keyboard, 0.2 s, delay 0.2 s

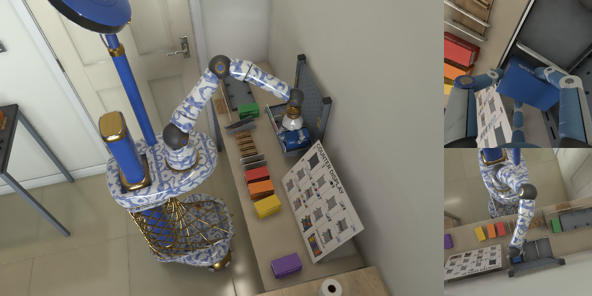R 226 1231 1005, 2 100 0, 98 -1 21, 59, tips 0 -35 146, 34 20 147, -33 20 146. Base. Camera 2217, -6 79 61, 100 8 0

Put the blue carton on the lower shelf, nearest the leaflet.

> z5 thumb 0 -1 0 index 1 1 0 middle -2 0 0
